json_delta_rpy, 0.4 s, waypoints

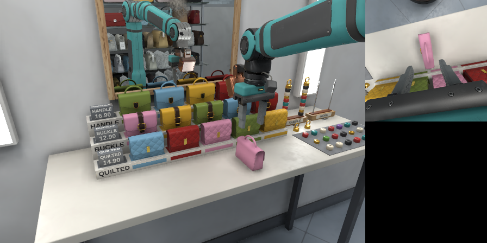R 619 -119 135, 0 0 -100, 1 100 0, 57. Base. Camera 77 345 436, 84 -37 -40, -41 -91 -1

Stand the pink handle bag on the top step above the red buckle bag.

{"arm": {"position": {"x": -11.9, "y": 4.3, "z": -8.2}, "rotation": {"roll": 0.3, "pitch": 0.1, "yaw": -1.9}}, "base": {"forward": -0.1, "left": 0.0, "turn_left": 0.0}}
